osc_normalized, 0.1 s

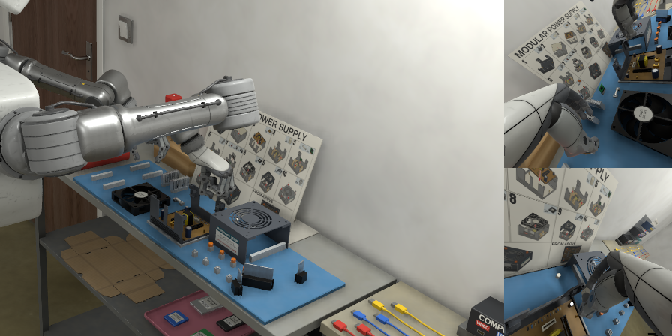R 632 -58 112, -1 0 -100, 56 -83 0, 0, tips 18 39 122, 19 63 124, 7 48 71, -11 45 63. L 636 259 109, 0 0 -100, -78 63 0, 44, tips 14 -21 134, 25 -81 136, 7 -81 136, -11 -43 71. Base. Camera -435 -1270 922, 64 65 -41, 74 -67 9

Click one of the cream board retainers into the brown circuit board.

[-0.036, 0.118, -0.018, 0.000, 0.000, 0.000, 1.00, 0.000, 0.011, -0.008, 0.001, -0.006, -0.004, 0.000, 0.000, 0.000, 0.000, 0.000, 0.000, 0.000, 0.000, 0.000, 0.000, 0.000, 0.000, 0.15, 0.000, 0.000, 0.000, 0.000, 0.000, 0.000, 0.000, 0.000, 0.000, 0.000, 0.000, 0.000, 0.000, 0.000, 0.000]
